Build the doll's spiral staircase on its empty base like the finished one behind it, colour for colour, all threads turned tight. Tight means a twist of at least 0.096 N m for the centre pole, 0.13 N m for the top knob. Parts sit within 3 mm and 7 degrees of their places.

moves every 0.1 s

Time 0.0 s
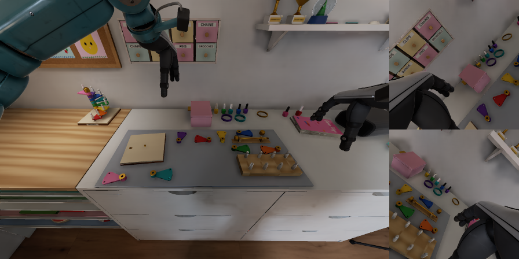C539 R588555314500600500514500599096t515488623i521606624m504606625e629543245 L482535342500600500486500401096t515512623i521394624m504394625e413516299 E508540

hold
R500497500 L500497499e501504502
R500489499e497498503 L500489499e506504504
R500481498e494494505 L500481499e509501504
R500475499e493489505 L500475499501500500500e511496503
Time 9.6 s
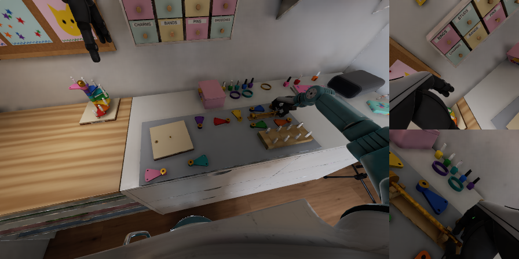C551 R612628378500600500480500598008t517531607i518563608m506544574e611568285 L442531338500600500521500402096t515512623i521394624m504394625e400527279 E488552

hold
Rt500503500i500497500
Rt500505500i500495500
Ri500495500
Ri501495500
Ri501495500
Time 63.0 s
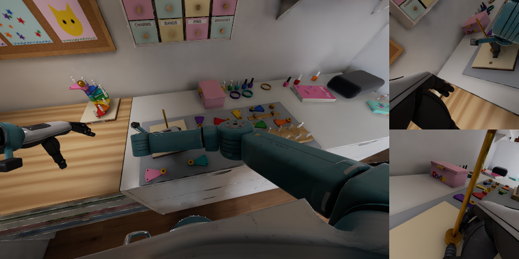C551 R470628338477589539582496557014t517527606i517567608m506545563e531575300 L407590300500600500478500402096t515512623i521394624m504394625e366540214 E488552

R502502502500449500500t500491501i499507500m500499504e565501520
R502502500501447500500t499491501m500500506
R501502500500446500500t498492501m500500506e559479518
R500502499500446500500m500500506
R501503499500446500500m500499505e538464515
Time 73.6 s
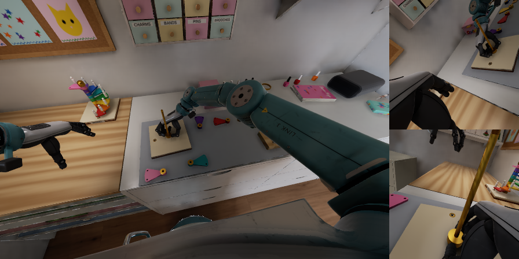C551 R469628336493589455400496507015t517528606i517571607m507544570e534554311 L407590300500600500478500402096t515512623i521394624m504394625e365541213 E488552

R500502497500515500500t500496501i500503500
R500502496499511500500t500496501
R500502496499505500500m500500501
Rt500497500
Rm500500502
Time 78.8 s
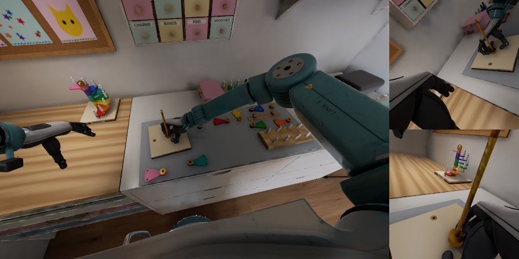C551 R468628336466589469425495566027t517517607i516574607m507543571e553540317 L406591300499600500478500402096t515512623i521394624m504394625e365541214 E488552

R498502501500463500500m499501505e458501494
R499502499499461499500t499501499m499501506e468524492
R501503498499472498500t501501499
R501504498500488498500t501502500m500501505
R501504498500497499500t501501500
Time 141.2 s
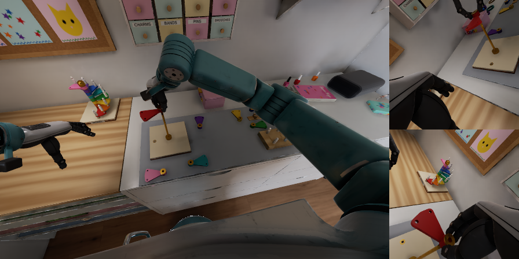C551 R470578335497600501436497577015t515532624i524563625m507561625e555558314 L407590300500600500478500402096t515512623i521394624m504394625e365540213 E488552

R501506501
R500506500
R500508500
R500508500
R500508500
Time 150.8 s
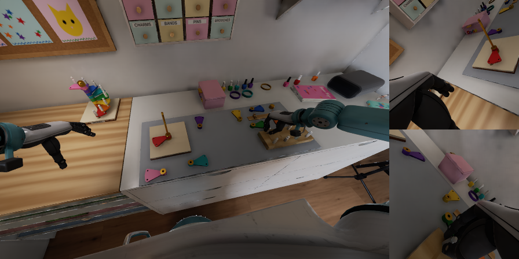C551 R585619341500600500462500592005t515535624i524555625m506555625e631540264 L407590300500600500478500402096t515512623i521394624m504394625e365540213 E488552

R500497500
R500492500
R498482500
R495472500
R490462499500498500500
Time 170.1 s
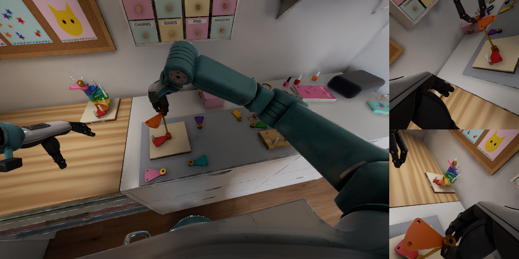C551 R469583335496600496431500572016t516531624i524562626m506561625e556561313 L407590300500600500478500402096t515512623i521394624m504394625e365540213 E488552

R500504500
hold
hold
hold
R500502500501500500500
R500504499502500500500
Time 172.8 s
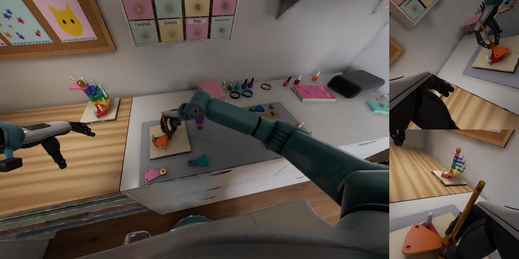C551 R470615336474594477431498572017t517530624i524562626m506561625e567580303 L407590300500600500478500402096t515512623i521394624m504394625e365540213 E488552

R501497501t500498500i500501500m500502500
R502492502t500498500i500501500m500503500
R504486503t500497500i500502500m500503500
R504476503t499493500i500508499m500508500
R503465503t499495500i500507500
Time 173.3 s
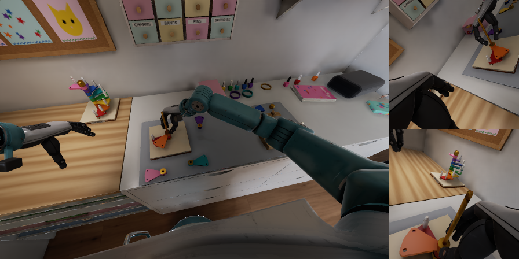C551 R471609337474594477431498572025t517526624i524566625m506566625e568577304 L407590300500600500478500402096t515512623i521394624m504394625e365540213 E488552

R502455502
R502449501t499499500e500475514
R505448501500501500500e502473513
R512452501
R525463501501501498500
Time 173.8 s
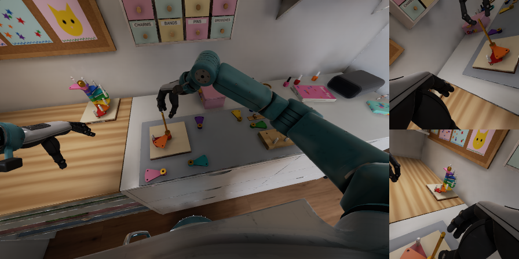C551 R474584338473594477432498573034t515522624i524571626m506571625e569566310 L407590300500600500478500402096t515512623i521394624m504394625e365540213 E488552

R538474501502501497500
R549485502502502497500
R554492503502502497500
R556497502502502497500
R556498502502502496500
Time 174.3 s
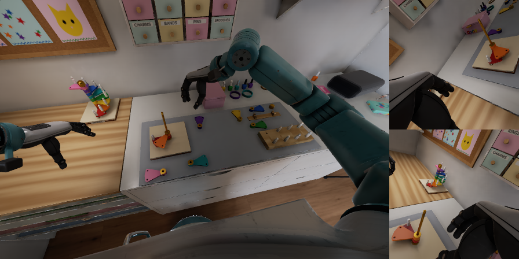C551 R500576339477596483434498575034t515522624i524571626m506571625e589561306 L407590300500600500478500402096t515512623i521394624m504394625e365540213 E488552

R556500502502502496500
R555501503503503496500
R555503503503503495500
R556504502503503495500
R555505502503503495500
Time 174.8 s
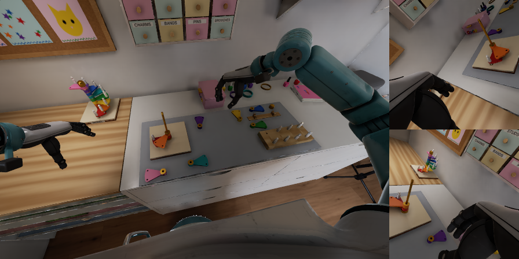C551 R527576340483598488438499578034t515522624i524571626m506571625e611556292 L407590300500600500478500402096t515512623i521394624m504394625e365540213 E488552

R555507503502503495500
R555509503502502496500
R555510502503502496500
R555512502503503495500
R554514503502503495500
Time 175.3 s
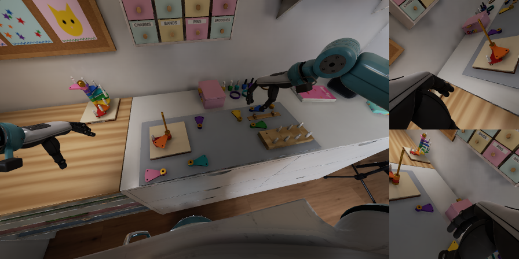C551 R559581342492600495442499581034t515522624i524571626m506571625e626546273 L406590300500600500478500402096t515512623i521394624m504394625e365540213 E488552

R553517503502503496500
R552520502502503496500
R549523502502502496500
R545526502502502497500
R539528502502502497500
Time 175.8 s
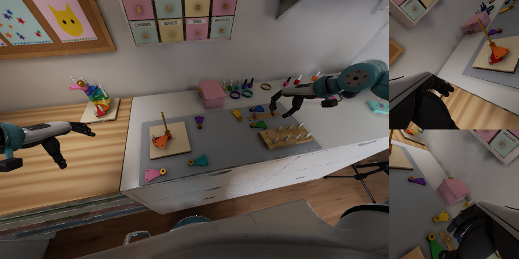C551 R586593344498600499445500584034t515522624i524571626m506571625e632532261 L407590300500600500478500402096t515512623i521394624m504394625e365540213 E488552

R532528501
R523527501
R515525501500500499500
R508522500
R504517500
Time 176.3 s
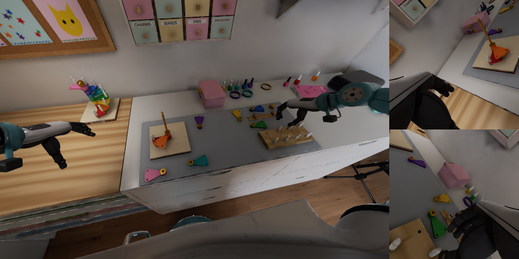C551 R598606344500600500446500584034t515522624i524571626m506571625e632533261 L406590300500600500478500402096t515512623i521394624m504394625e365540213 E488552

R502510500
R500505500
hold
hold
hold
R500502500t500506500i499494500m500495500
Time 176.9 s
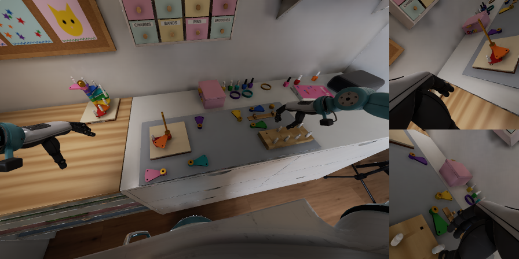C551 R598609344500600500446501584034t515522624i524571626m506571625e631535261 L407590300500600500478500402096t515512623i521394624m504394625e365540213 E488552

R501504499
R501506499i500494500m500495500
R501507499t500505500i500494500m500495500
R500510500i500494500m500495500
R500512500t500504500i500494500m500495500
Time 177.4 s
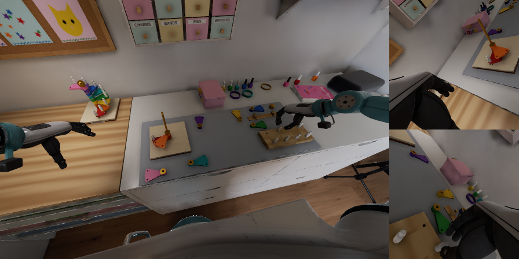C551 R599613344500600500446500584018t516530624i524562626m506563625e631536262 L407590300500600500478500402096t515512623i521394624m504394625e365540213 E488552

R500514500t500504500i500493500m500495500
R500515500t499504500i500494500m500495500
R500512500t499505500i500493499m500495500
R501506500t500505500i500494499m500495500
R500502500t500501500m500497500
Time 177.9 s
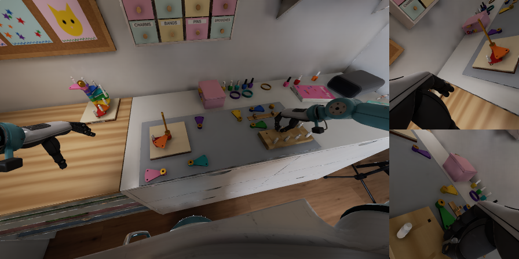C551 R599619344500600500446500584005t515535625i524553626m506557626e631539263 L407590300500600500478500402096t515512623i521394624m504394625e365540213 E488552

Rt500503499i499499500m500499499
R500501500t500504498
Rt500506499i499498500m500498499
Ri500497499
hold
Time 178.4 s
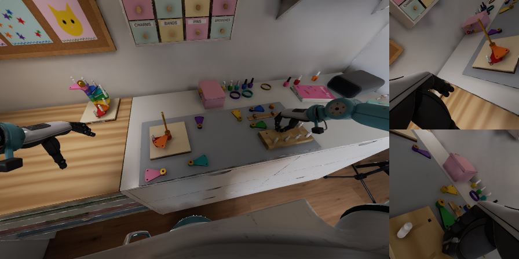C551 R599619344500600500446500584004t515536625i524553626m506557625e631539263 L407590300500600500478500402096t515512623i521394624m504394625e365540213 E488552

hold
hold
hold
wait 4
R500497500
R500492500
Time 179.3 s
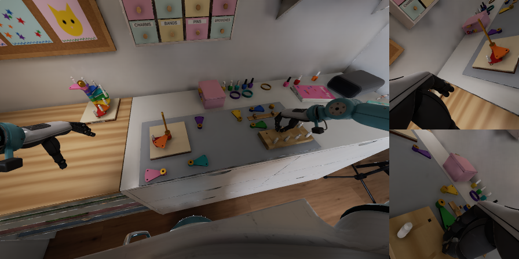C551 R599619344500600499446501584003t515536625i524552626m506557626e631539263 L407590300500600500478500402096t515512623i521394624m504394625e365540213 E488552

R497481500
R494471499
R486462498500497500500
R478456497500495500500
R469455496500494500500
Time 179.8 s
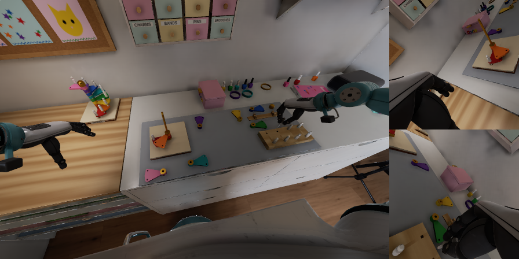C551 R594605343500600500444500583003t515536625i524552625m506557626e632532260 L407590300500600500478500402096t515512623i521394624m504394625e365540213 E488552

R462458495500493500500
R456462494500491500500
R453467493500490501500
R450472493500490501500
R448476493499489500500e488528531
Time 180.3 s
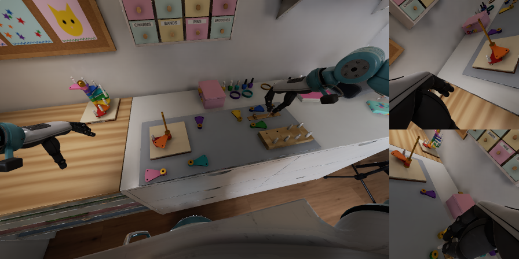C551 R573584340501600500432500573003t515536625i524552625m506557626e630538266 L407590300500600500478500402096t515512623i521394624m504394625e365540213 E488552

R446480493499489500500e483528536
R444482493500488500500
R443487492500488501500
R443489492500488501500
R443493491500487500500
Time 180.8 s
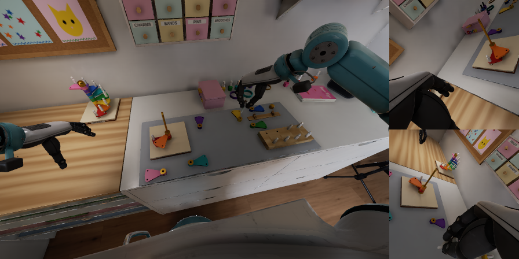C551 R540574335500600500417500556003t515536625i524552625m506557626e617552287 L406591300500600500478500402096t515512623i521394624m504394625e365540213 E488552

R442495491500487500500
R442498492500488501500t501505498
R442501492500488501500
R442504492500488500500
R443506492500488500500
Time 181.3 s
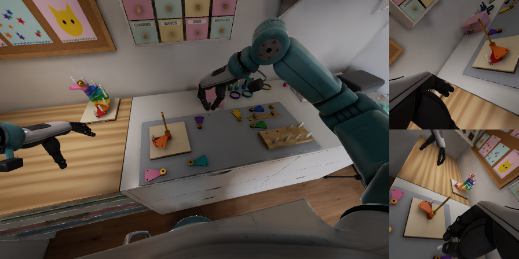C551 R509574331501600500406501535003t515536624i524552625m506557626e593558305 L407591300500600500478500402096t515512623i521394624m504394625e365540213 E488552

R443509492500489501500
R444513491500489501500
R445516491501490500500
R447520492501491500500
R451524493500491501500
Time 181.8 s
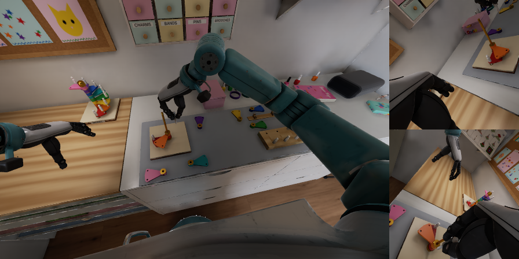C551 R482580327501600500402501518003t515536624i524552625m506557626e567562312 L407591300500600500478500402096t515512623i521394624m504394625e365540213 E488552

R456527494500492501500
R464527495500494501500
R472526496500496501500
R479525497e485507496
R485524498501498500500
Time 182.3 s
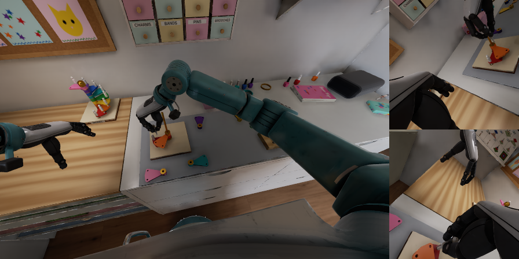C551 R461595324500600500400500506003t515536624i524552625m506557626e552567310 L407591300500600500478500402096t515512623i521394624m504394625e365540213 E488552

R490521499
R494519499i499499500m500496498
R498514500
R500509500
R500504500
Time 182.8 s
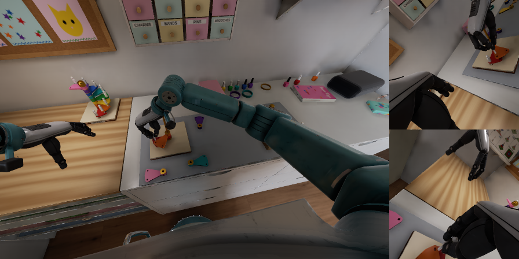C551 R458604323501600501400501505003t515536624i524552626m506556626e550570308 L407591300500600500478500402096t515512623i521394624m504394625e365540213 E488552

hold
hold
R500501500499500501500
R500502500499500502500
R501504500499500503500
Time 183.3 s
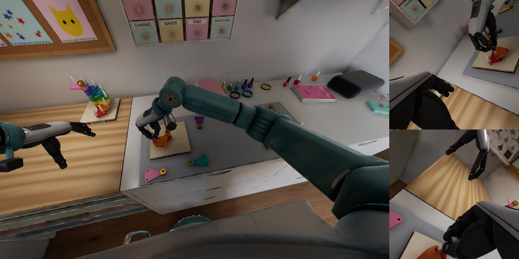C551 R458605323499600500400499505003t515536624i524552626m506556625e551571308 L407591300500600500478500402096t515512623i521394624m504394625e365540213 E488552

R501505500500500503500
R500505500500500502500
R500505499
R501507499
R501508499
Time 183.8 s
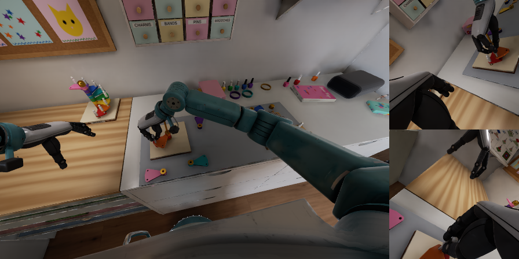C551 R458608323496600499400496505003t515536624i524552626m506556625e552573307 L406591300500600500478500402096t515512623i521394624m504394625e365540213 E488552

R501508499
R502508499
R502508499
R501508499
R500506500
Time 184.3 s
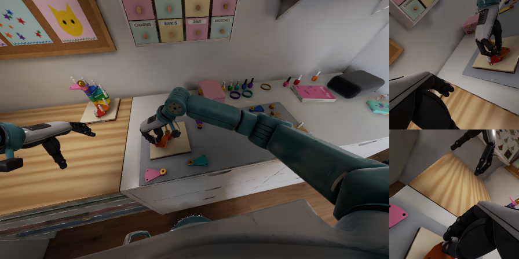C551 R459612322496600499400496505003t515536624i524552626m506556625e553575306 L406591300500600500478500402096t515512623i521394624m504394625e365540213 E488552

R500504500
hold
hold
hold
Rt500502499m500498499
R500499500t500501500i500499500m500499500
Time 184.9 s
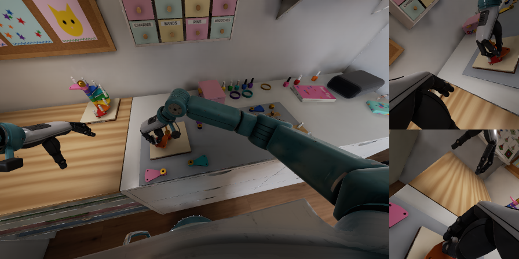C551 R459613322496600500400496505004t515535624i524552626m506556625e553576306 L407591300500600500478500402096t515512623i521394624m504394625e365540213 E488552

Rt500499500i500501500m500501500
R500499500t500499500i500502500m500502500
R500497500t500498500i500504500m500503500
R500494500t500497500i500504500m500503500
R500487500t500492500i500514500m500508500
